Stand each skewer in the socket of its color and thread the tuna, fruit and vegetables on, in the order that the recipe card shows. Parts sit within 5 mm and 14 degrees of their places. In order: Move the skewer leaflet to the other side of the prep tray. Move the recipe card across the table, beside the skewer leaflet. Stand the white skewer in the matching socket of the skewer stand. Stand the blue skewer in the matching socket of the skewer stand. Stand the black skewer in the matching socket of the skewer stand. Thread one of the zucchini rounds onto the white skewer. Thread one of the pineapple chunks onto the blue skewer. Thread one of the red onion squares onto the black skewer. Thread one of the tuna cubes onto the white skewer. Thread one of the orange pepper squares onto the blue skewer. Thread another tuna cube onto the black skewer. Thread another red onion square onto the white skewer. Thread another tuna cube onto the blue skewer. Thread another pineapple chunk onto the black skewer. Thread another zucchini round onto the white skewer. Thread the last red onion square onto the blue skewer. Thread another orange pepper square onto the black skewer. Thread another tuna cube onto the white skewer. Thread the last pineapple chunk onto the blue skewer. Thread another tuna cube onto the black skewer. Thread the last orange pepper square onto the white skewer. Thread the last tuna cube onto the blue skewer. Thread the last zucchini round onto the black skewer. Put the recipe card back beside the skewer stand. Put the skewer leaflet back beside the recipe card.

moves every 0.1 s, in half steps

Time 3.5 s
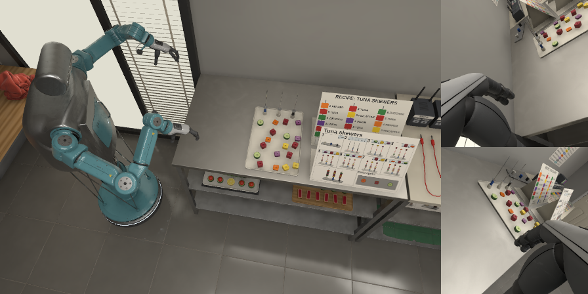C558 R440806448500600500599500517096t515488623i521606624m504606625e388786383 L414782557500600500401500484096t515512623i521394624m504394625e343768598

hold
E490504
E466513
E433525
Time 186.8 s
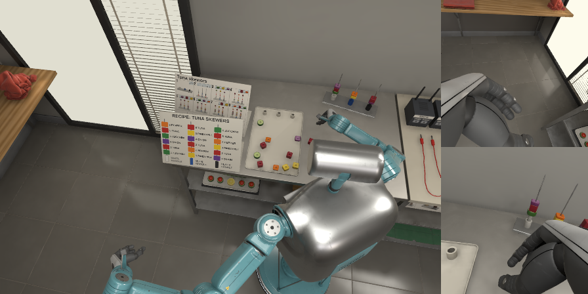C558 R612829484462589525555500584007t515531625i516563626m506543574e676813417 L410776312541567561590458486036t515479625i521428626m504428625e476767269

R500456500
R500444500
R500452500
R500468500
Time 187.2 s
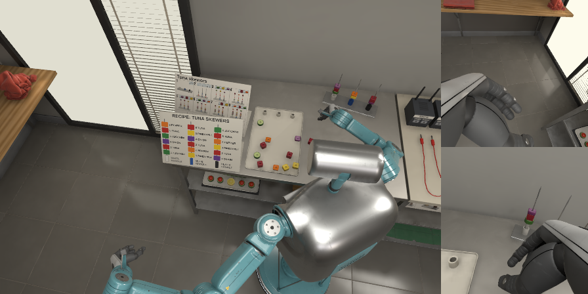C558 R612818484462589525555500584007t515531625i516563626m506543574e675811422 L410776312541567561590458486036t515479625i521428626m504428625e476767269

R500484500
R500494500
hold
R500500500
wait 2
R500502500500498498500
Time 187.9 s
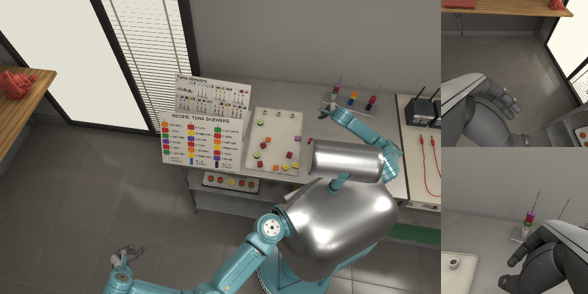C558 R612816484462589525555500584007t515531625i516563626m506543574e674810423 L410776312541567561590458486036t515479625i521428626m504428625e476767269

R502506498497494496500
R501508496495490493500
R501512494492486491500e500502498
R501516494490482488500e495508497
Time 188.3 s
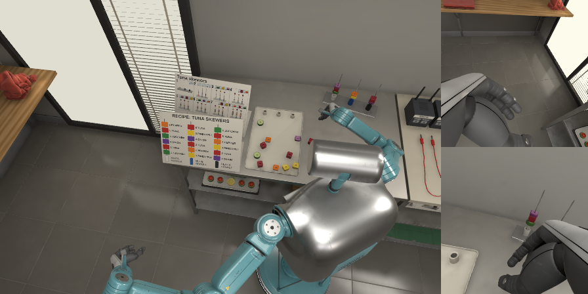C558 R613818483464591519549501587007t515531625i516563626m506543574e675810423 L410776312541567561590458486036t515479625i521428626m504428625e476767269

R503518491489478486500e495508495
R504520487489474484500e499506496
R503524485487468482500e499506494
R505524485484464480500e497506494
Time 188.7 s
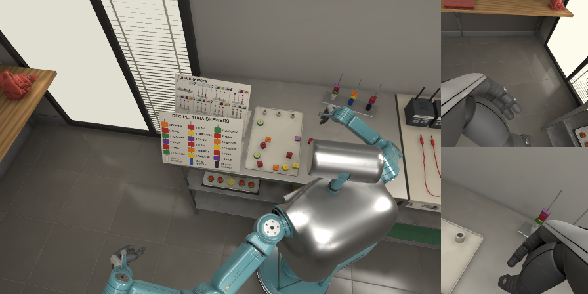C558 R614823480473596505532504595007t515531625i516563626m506543574e674811422 L410776312541567561590458486036t515479625i521428626m504428625e476767269

R505524483484460480500e497508494
R507526481484454480500e497510494
R508526478483450483500e497510492
R508526478483446483500e497508492
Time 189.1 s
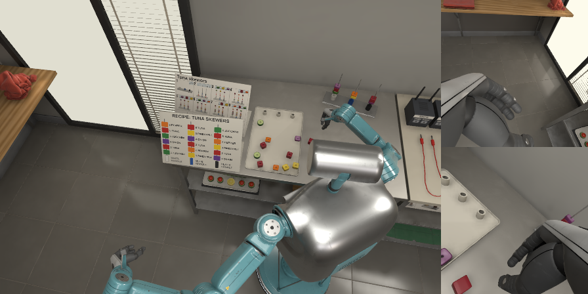C558 R616828475488598487501513599007t515531625i516563626m506543574e673813420 L410776312541567561590458486036t515479625i521428626m504428625e476767269

R510524476485442484500e496508491
R510524476488438488500e498510490
R510522476488434490500e496512489
R510520478491430494500e494512491
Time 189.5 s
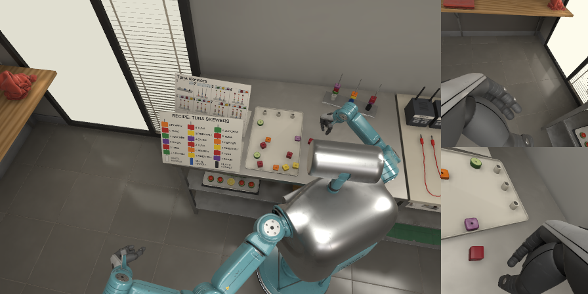C558 R618833470506597476460524588007t515531625i516563626m506543574e673815418 L410776312541567561590458486036t515479625i521428626m504428625e476767269

R513518479493428497500e496510489
R513520479496426501500e498510488
R509516482499426504500e496510489
R507516484502426510500e494512489
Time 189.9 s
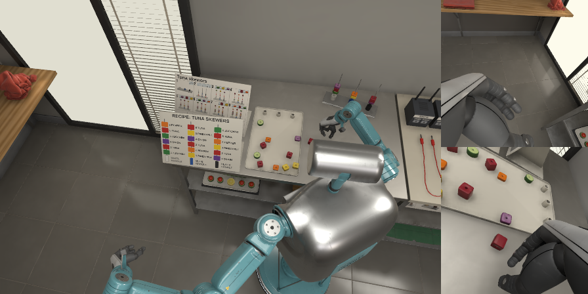C558 R621837466518596480421526555007t515531625i516563626m506543574e672817416 L410776312541567561590458486036t515479625i521428626m504428625e476767269

R508514486506426513500e496512487
R506512489511426518500e496512487
R505510491514428522500e496510487
R503508493517432525500e498510488
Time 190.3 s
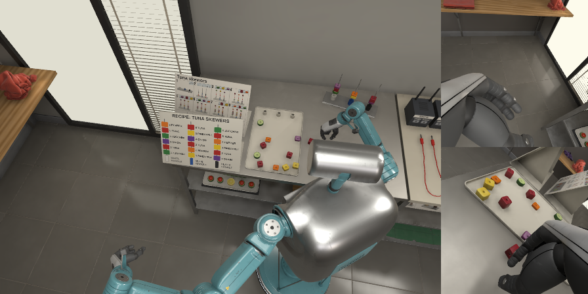C558 R622840464512599496401513508007t515531625i516563626m506543574e671820413 L410776312541567561590458486036t515479625i521428626m504428625e476767269

R501506496521436527500e498510488
R500506498526438530500
R498502500528442532500e496508487
R496500501530448533500
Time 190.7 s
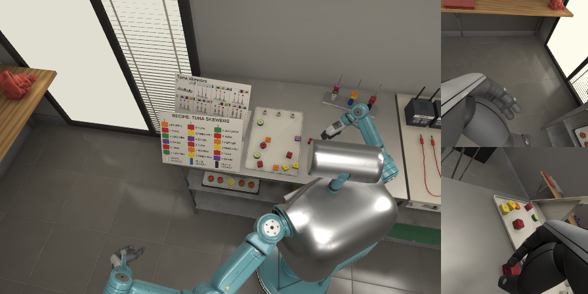C558 R621841464492599512405496469007t515531625i516563626m506543574e671822410 L410776312541567561590458486036t515479625i521428626m504428625e476767269

R494498501532454533500
R496496501534458532500
R496492503534462532500
R496492503534466532500
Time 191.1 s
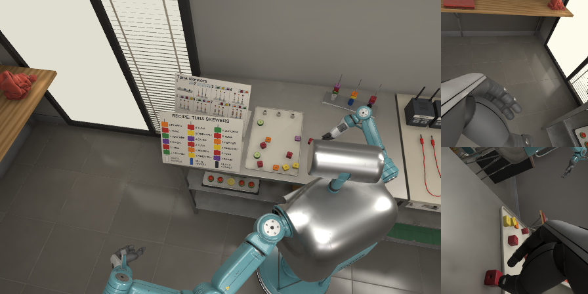C558 R619839465459587528426486435007t515531625i516563626m506543574e671823407 L410776312541567561590458486036t515479625i521428626m504428625e476767269

R496492503534470531500
R496490503532476529500
R498488502529480527500
R498488502529484525500
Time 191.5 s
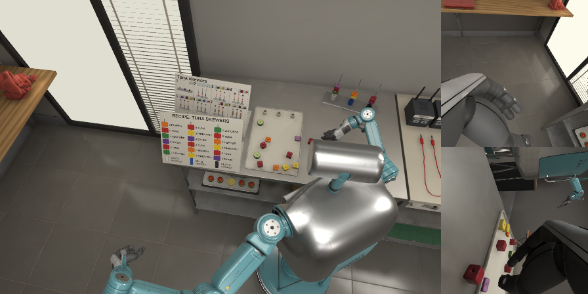C558 R617836466436568536442489419007t515531625i516563626m506543574e670825405 L410776312541567561590458486036t515479625i521428626m504428625e476767269

R500490502526486522500
R500490502522490518500e503502493
R500492502519492515500e505500495
R500494502514494512500e503500495
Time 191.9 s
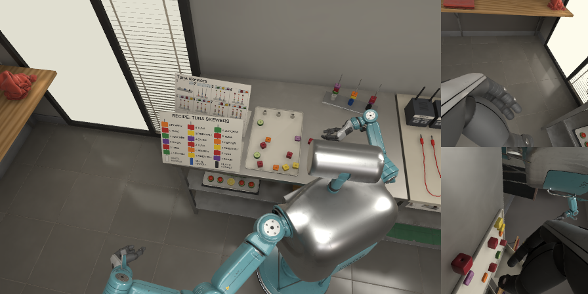C558 R617833466424551540451495413007t515531625i516563626m506543574e670826403 L410776312541567561590458486036t515479625i521428626m504428625e476767269

R500494502512496508500
R500496502507498505500
hold
hold
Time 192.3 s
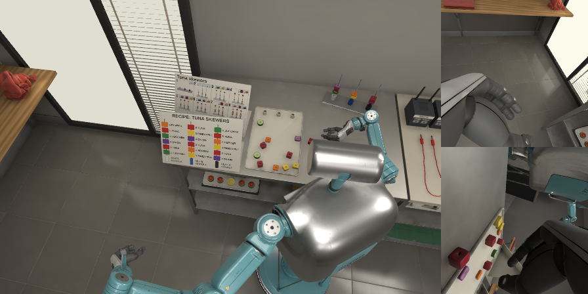C558 R617832467421546542453498412007t515531625i516563626m506543574e670826403 L410776312541567561590458486036t515479625i521428626m504428625e476767269

R500510500t500497500i499503500
R500524500t500491500i499508500e511496494
R500544498t500489500i500511500e517494491
R502554498e508500490
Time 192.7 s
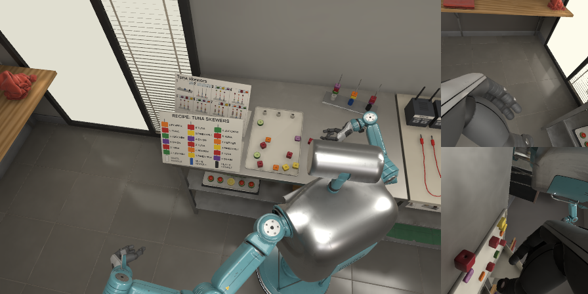C558 R617837467421546541453498412018t515524625i515570626m506543574e671825402 L410776312541567561590458486036t515479625i521428626m504428625e476767269

R502548500500500502500e499504494
R500534500
R500518500
hold
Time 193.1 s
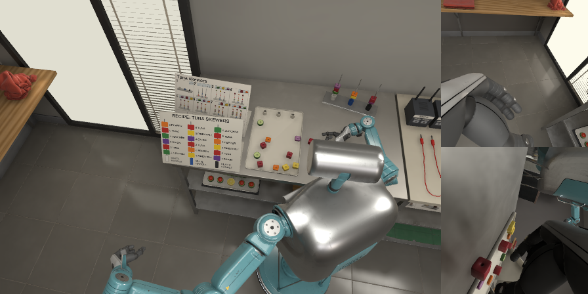C558 R617844467421545541453497412024t515520625i516574626m506543574e671826401 L410776312541567561590458486036t515479625i521428626m504428625e476767269

hold
hold
R480506504502500498500
R461512509503500495500
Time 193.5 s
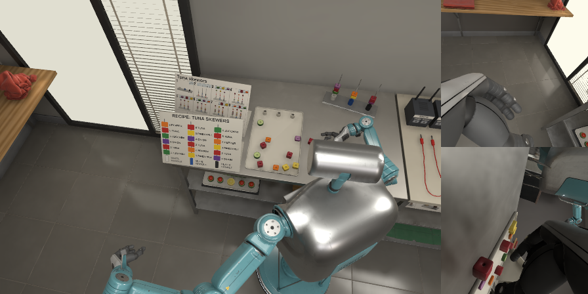C558 R614846467421545542453499412024t515520625i516574626m506543574e670826401 L410776312541567561590458486036t515479625i521428626m504428625e476767269

R453516510503500495500
R459516509
R469516508
R479516506
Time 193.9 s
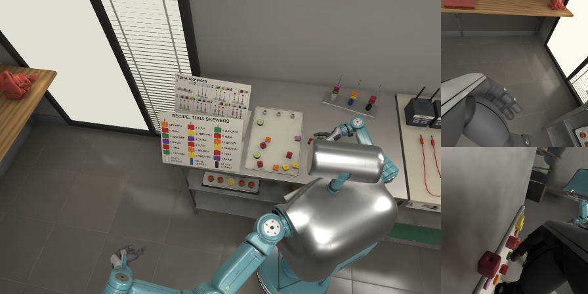C558 R606849469422546542453500412024t515520625i516574626m506543574e666828403 L410776312541567561590458486036t515479625i521428626m504428625e476767269

R488526502
R496534501
R500532500
R500524500
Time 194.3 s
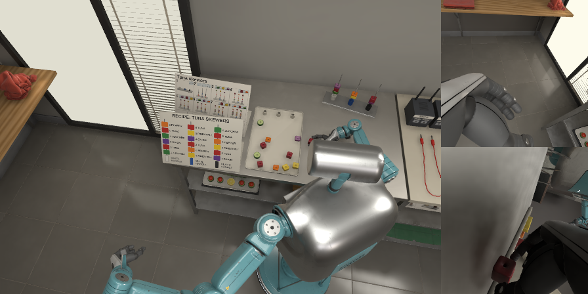C558 R606855469422546542453500412024t515520625i516574626m506543574e664828403 L410776312541567561590458486036t515479625i521428626m504428625e476767269

R500512500
R500504500
hold
Rt500507500i499493500
Ri499488500
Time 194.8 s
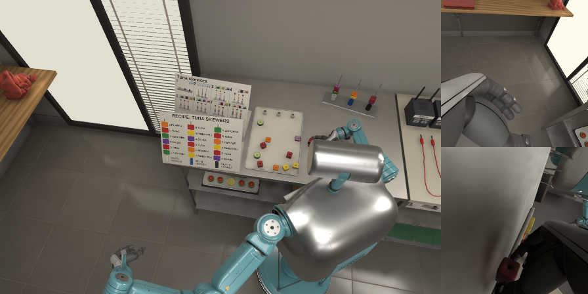C558 R606856469422546542453500412023t515521625i515573626m506543574e663829403 L410776312541567561590458486036t515479625i521428626m504428625e476767269

Rt500506500i500493500
Rt500505500i500494500
Rt500502500i501495499
Rt500506498i501490497m500500498
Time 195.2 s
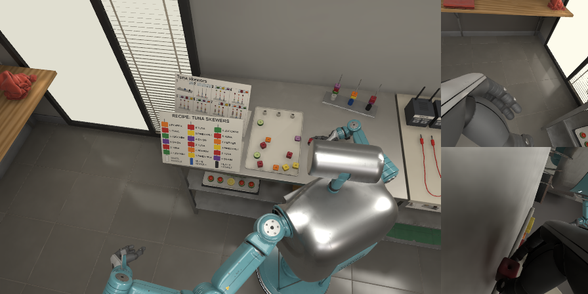C558 R606856469422546542453500412014t515526625i515565626m506543574e663829403 L410776312541567561590458486036t515479625i521428626m504428625e476767269

Rt501511497i502486496m500500497
Rt502513496m500500497
Rt502514497i502488497m500500497
Rm500500497
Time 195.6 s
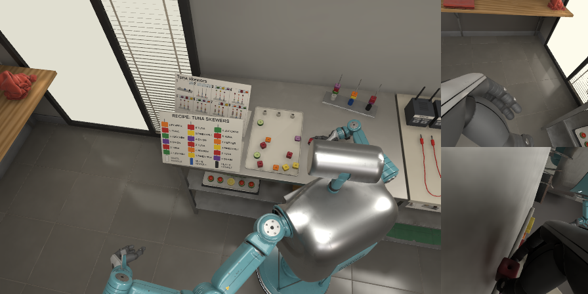C558 R606856469422546542453500412012t515526624i515564626m506543570e663829403 L410776312541567561590458486036t515479625i521428626m504428625e476767269

Rt501513497i502487496m500500497
Rm500500497
hold
Rm500500497
hold
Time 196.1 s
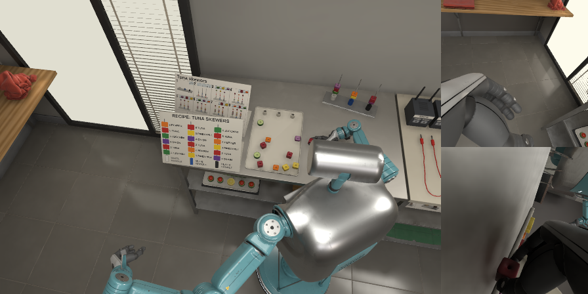C558 R606856469422546542453500412012t515526624i515563626m506544567e663829403 L410776312541567561590458486036t515479625i521428626m504428625e476767269

R500498500m500500497
R500486500
R500470500
R505456503496504503500m500501499
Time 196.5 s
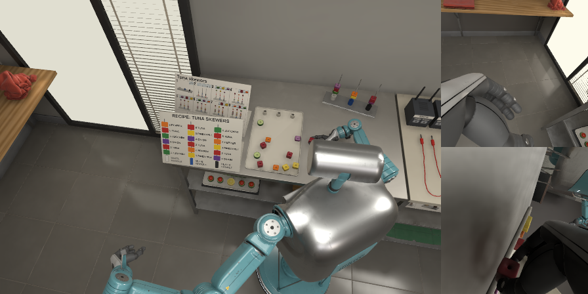C558 R606853469422546542453500412012t515526624i515563626m506544564e664828403 L410776312541567561590458486036t515479625i521428626m504428625e476767269

R512450508493510505500
R519458515485518509500
R526470520477524510500
R530476521476526512500
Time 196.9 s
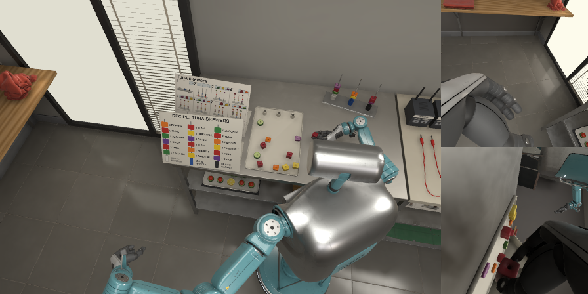C558 R609845472425547547443489419013t515526624i515563626m506545563e666828402 L410776312541567561590458486036t515479625i521428626m504428625e476767269

R531478523476526512500
R529478525476528514500
R529478525476528512500
R531478523476528512500
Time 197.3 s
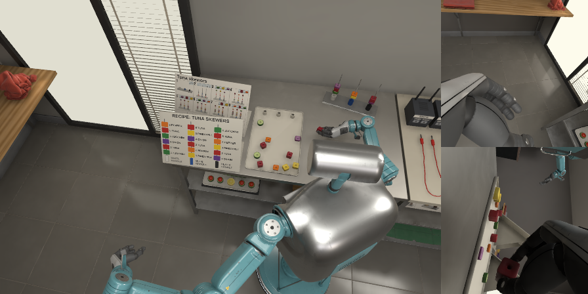C558 R616840477430549553430470435013t515526624i515563626m506545563e666828401 L410776312541567561590458486036t515479625i521428626m504428625e476767269

R531478523476528512500
R531478523476528512500
R531478525476528512500
R529478525476528514500
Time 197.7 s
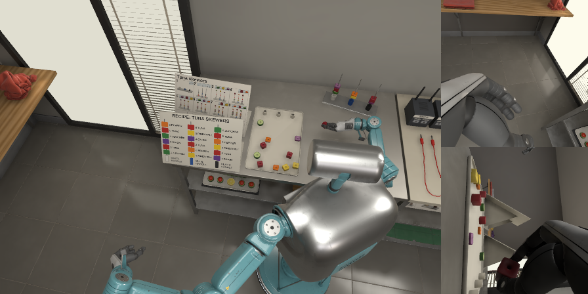C558 R623835483437553557422453457013t515526624i515563626m506545563e667828400 L410776312541567561590458486036t515479625i521428626m504428625e476767269

R529478525476528514500
R531476523476528512500
R531476523476528512500
R531478525476528512500
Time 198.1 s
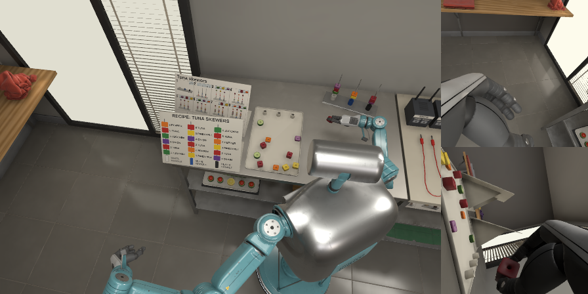C558 R628831487443557559421442480013t515526624i515563626m506545563e668828398 L410776312541567561590458486036t515479625i521428626m504428625e476767269

R529478525476528512500
R529476525476528512500
R529476525476528512500
R531478525476528512500
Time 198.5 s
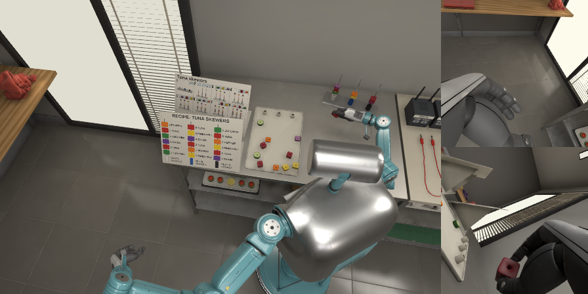C558 R636826493450564559427433511013t515526624i515563626m506545563e669827398 L410776312541567561590458486036t515479625i521428626m504428625e476767269

R531478525476528512500
R531476525476528512500
R531476525476528512500
R531476525476528512500
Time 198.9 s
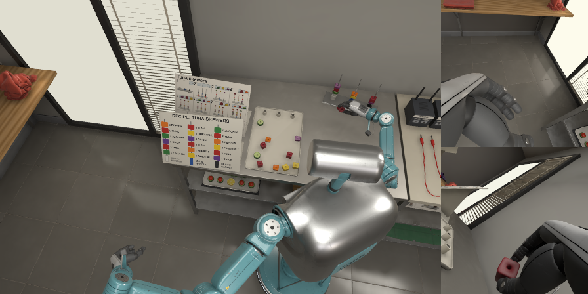C558 R642822499456570556438431537013t515526624i515563626m506545563e672826398 L410776312541567561590458486036t515479625i521428626m504428625e476767269

R529478527476528512500
R529478527476528512500
R531476525476528512500
R531476525476528512500e509486517
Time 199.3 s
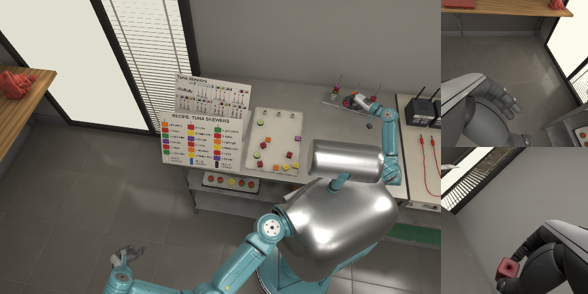C558 R649817504460576551454435560013t515526624i515563626m506545563e676823401 L410776312541567561590458486036t515479625i521428626m504428625e476767269

R531476527476528512500
R531476527476528512500
R531478525476528512500
R531478527476530512500
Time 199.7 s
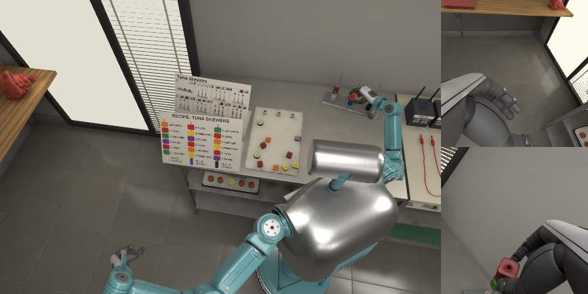C558 R656812509463581545473444578013t515526624i515563626m506545563e678819406 L410776312541567561590458486036t515479625i521428626m504428625e476767269

R529478527474530513500
R529476527476528512500
R531476527476528512500
R531478525476528512500
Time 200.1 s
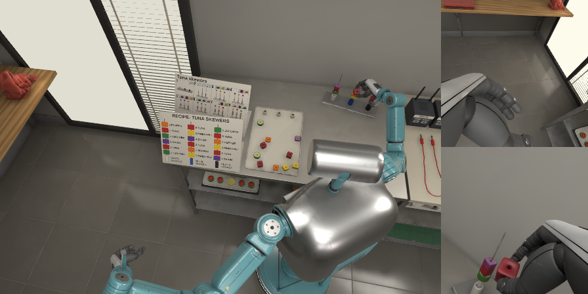C558 R662808515464585538496458591013t515526624i515563626m506545563e680813413 L410776312541567561590458486036t515479625i521428626m504428625e476767269

R531478525476528512500
R531478527476528512500
R531476527476528512500
R531476527476528512500
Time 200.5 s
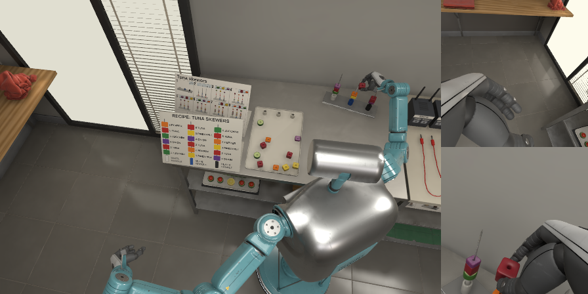C558 R669803520462588529518476595013t515526624i515563626m506545563e681805421 L410776312541567561590458486036t515479625i521428626m504428625e476767269

R531478527476528512500
R531480527475526510500
R529480523477524510500
R522484518483518507500
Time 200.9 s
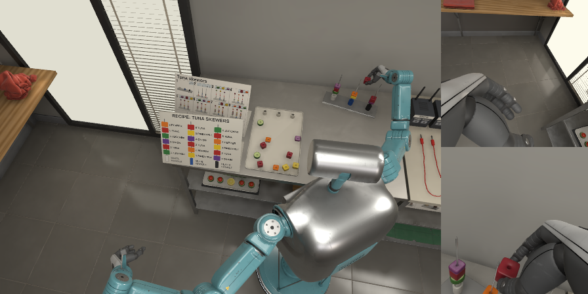C558 R675799525460589521537495593013t515526624i515563626m506545563e681794430 L410776312541567561590458486036t515479625i521428626m504428625e476767269

R512490512491512506500
R507496505496506503500
hold
hold
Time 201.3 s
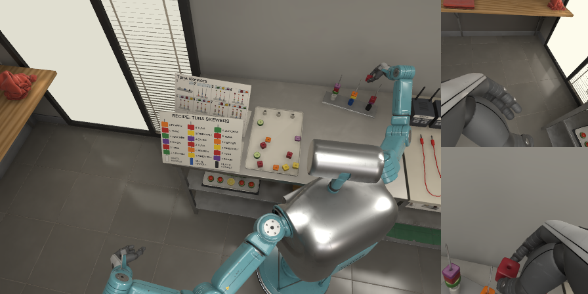C558 R677798527458589519543500590013t515526624i515563626m506545563e681791432 L410776312541567561590458486036t515479625i521428626m504428625e476767269

hold
R485502517500502498500
R473504531
R471506534502502498500
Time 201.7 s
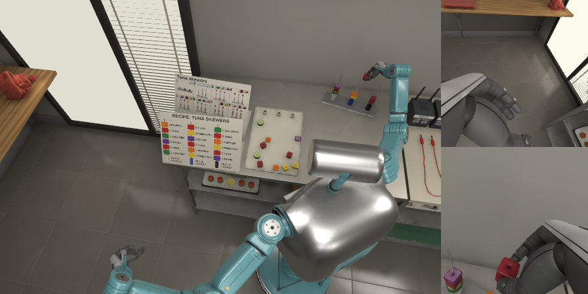C558 R674798531459589519544500590013t515526624i515563626m506545563e678790434 L410776312541567561590458486036t515479625i521428626m504428625e476767269

R478506524
R490510512
R497514505
R500520502
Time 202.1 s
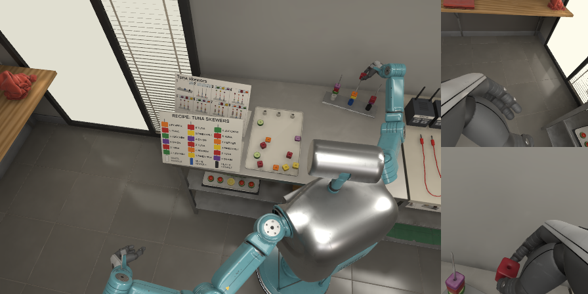C558 R672800533460589520544499590013t515526624i515563626m506545563e676790436 L410776312541567561590458486036t515479625i521428626m504428625e476767269

R500526500
R500548500
R500568500
R500580500
